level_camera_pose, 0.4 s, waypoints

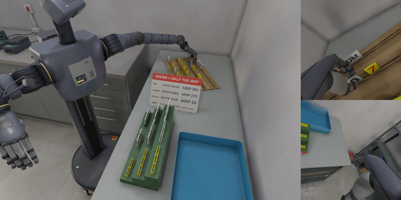R -392 486 333, 0 100 0, 61 0 -79, 96, tips 15 -12 123, 21 106 124, 4 106 125, -13 107 122, -28 104 102. L 320 733 1302, 2 100 1, -98 2 -19, 13, tips 15 -33 125, 23 -61 126, 6 -61 126, -10 -40 66, -21 -39 59. Base. Camera 1641, -1 66 76, 100 1 0
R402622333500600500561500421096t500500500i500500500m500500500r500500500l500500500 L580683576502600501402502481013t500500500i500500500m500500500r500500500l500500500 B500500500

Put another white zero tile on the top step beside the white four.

R402622333500600500562500421096 L580684576502600501402502482000t500489500i500510500m500510500
